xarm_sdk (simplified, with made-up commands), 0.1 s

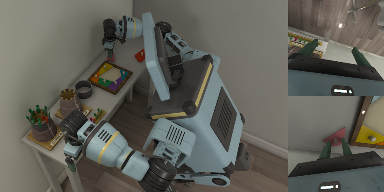R 642 -315 34, 0 0 -100, -25 97 0, 32. L 370 470 281, 0 0 -100, 0 100 0, 110. Base. Camera 5 883 1267, 20 -61 -77, -93 -37 5
right.set_servo_cartesian([642.2, -315.5, 33.6, -179.9, 0.0, -165.4])
right.set_gripper_position(249)
left.set_servo_cartesian([370.1, 470.2, 281.4, -180.0, 0.0, -180.0])
left.set_gripper_position(850)
base.move(0.0, 0.0, 0.0)

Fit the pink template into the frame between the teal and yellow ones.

right.set_servo_cartesian([642.6, -316.4, 23.6, -179.9, 0.0, -165.4])
base.move(-0.1, -0.2, 0.0)
